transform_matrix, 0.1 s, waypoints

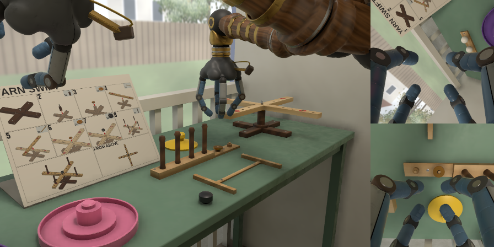R 555 -254 142, 0 -1 -100, 77 64 0, 46, tips 0 -33 179, 33 0 178, 0 33 179, -32 0 179. L 503 421 356, 81 0 -58, -57 -14 -81, 70, tips 0 45 179, 45 0 179, 0 -45 179, -45 0 179. Base. Camera -20 666 382, 60 -76 -25, -79 -62 0
right matrix: -0.637 0.771 0.003 0.555 0.771 0.637 -0.008 -0.254 -0.008 -0.003 -1.000 0.142; gripper: 0.046; thumb: 0.000 -0.033 0.179; index: 0.033 0.000 0.178; middle: 0.000 0.033 0.179; ring: -0.032 0.000 0.179
left matrix: 0.083 -0.574 0.814 0.503 -0.990 -0.143 0.000 0.421 0.117 -0.806 -0.580 0.356; gripper: 0.070; thumb: 0.000 0.045 0.179; index: 0.045 0.000 0.179; middle: 0.000 -0.045 0.179; ring: -0.045 0.000 0.179
base: 0.000 0.000 0.000

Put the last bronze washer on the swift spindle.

right matrix: -0.636 0.771 -0.002 0.549 0.771 0.636 -0.002 -0.233 0.000 -0.003 -1.000 0.086; thumb: 0.000 -0.032 0.178; index: 0.033 0.000 0.179; middle: 0.000 0.032 0.178; ring: -0.033 0.000 0.179
left matrix: 0.083 -0.574 0.815 0.504 -0.990 -0.143 0.000 0.420 0.116 -0.806 -0.580 0.357; index: 0.044 0.000 0.179
base: 0.000 0.000 -0.001
